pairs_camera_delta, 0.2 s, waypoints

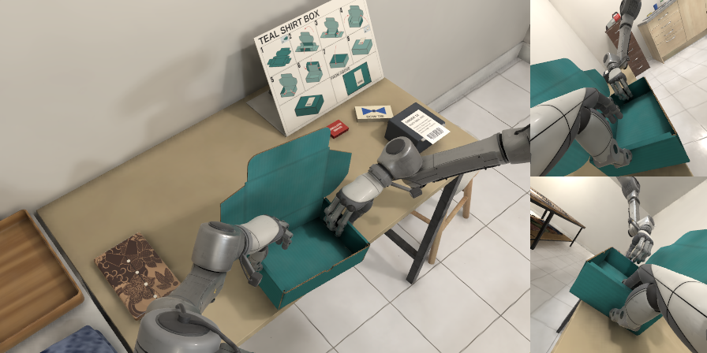R 187 128 1348, -38 77 51, -72 10 -68, 6, tips 17 41 133, 25 63 136, 6 63 135, -11 65 131. L 14 171 1192, 10 54 84, -65 67 -35, 58, tips 12 -13 134, 25 -86 135, 6 -87 136, -11 -87 132. Base. Camera 1148, 1 -64 -77

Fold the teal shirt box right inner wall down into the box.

R: position x=+0 y=+0 z=+0 rotation rx=-0.1 ry=-0.2 rz=+0.2 grip=-6 thumb thumb_x=-4 thumb_y=+10 thumb_z=-3 index index_x=+0 index_y=-3 index_z=-1 middle middle_x=+0 middle_y=-4 middle_z=-2 ring ring_x=+0 ring_y=-1 ring_z=+0 | L: position x=+21 y=-8 z=+2 rotation rx=+3.6 ry=-3.4 rz=-7.9 grip=-2 thumb thumb_x=+0 thumb_y=-2 thumb_z=+0 index index_x=+0 index_y=+0 index_z=+0 middle middle_x=+1 middle_y=+0 middle_z=+0 ring ring_x=+0 ring_y=-1 ring_z=+0
